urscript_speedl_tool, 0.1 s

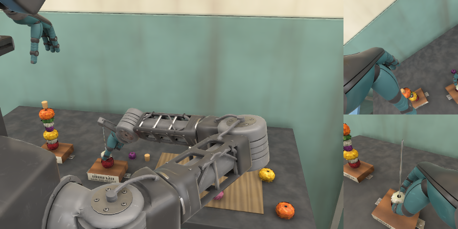R -222 601 930, -50 87 1, 3 0 100, 16, tips 16 24 124, 15 67 125, 7 44 67, -10 41 60. L -371 267 946, 0 100 0, -21 0 -98, 96, tips 15 12 123, 21 -106 124, 4 -106 125, -13 -107 122. Base. Camera 681, -1 44 90, 100 1 0

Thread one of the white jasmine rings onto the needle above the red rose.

speedl(in_tool([-0.015, -0.001, 0.025, 0.00, 0.00, 0.00]), a=5) # right
rq_move(251) # right
set_thumb([0.000, 0.000, 0.000]) # right
set_index([0.000, 0.000, 0.000]) # right
set_middle([0.000, 0.000, 0.000]) # right
set_ring([0.000, 0.000, 0.000]) # right
speedl(in_tool([0.000, 0.000, 0.000, 0.00, 0.00, 0.00]), a=5) # left
rq_move(0) # left
set_thumb([0.000, 0.000, 0.000]) # left
set_index([0.000, 0.000, 0.000]) # left
set_middle([0.000, 0.000, 0.000]) # left
set_ring([0.000, 0.000, 0.000]) # left
set_base([0.000, 0.000, 0.00])
